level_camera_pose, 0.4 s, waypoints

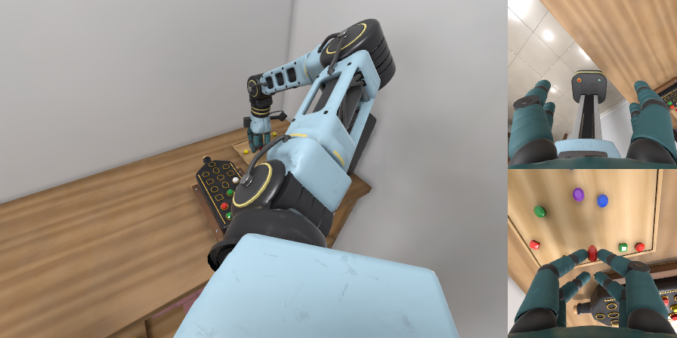R 14 483 603, -5 100 0, 29 1 -96, 12, tips 19 -14 131, 19 14 131, -19 11 130, -19 -11 130. L -377 217 37, 0 100 0, 22 0 98, 112, tips 19 66 131, 19 -66 131, -19 -66 131, -19 66 131. Base. Head -77 44. Camera 564, 0 70 71, 100 0 0
R504621401495600500529501404012t500500500i500500500m500500500r500500500 L406554259500600500522500598112t500500500i500500500m500500500r500500500 B500500500 E500500

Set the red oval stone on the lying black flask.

R490617383495600502464500407000t500502499i500495498m500499500r500501500 E501500
